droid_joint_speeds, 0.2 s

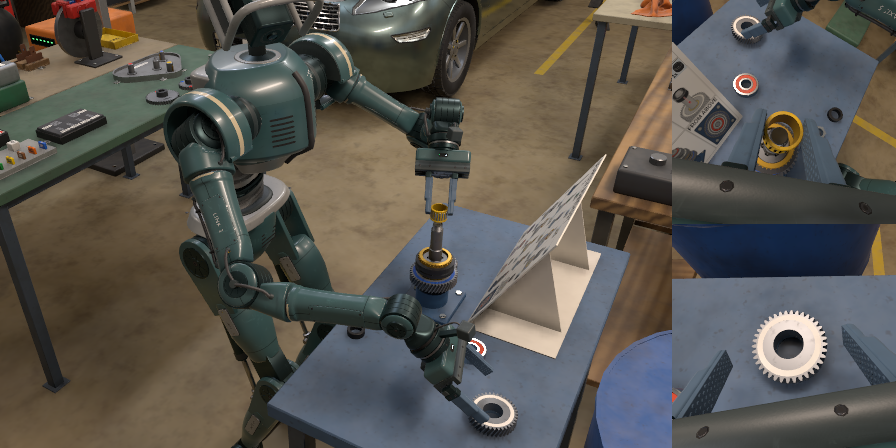R joints 41 29 -29 67 -136 49 -6, 688 -280 868, 70 20 -68, 27 -96 0, 106. L joints 55 22 -45 107 -114 80 -5, 481 -21 1048, 26 -66 -71, -93 -36 -1, 34. Torso joints 415. Base. Camera 894 -1123 1756, -43 72 -54, 86 51 -1

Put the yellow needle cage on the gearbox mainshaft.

[0.00, 0.00, 0.00, 0.00, 0.00, 0.00, 0.00, 0.03, -0.23, 0.02, -0.09, -0.03, -0.16, -0.20, -0.13, 0.73, 0.000, 0.000, 0.000, 0.00]
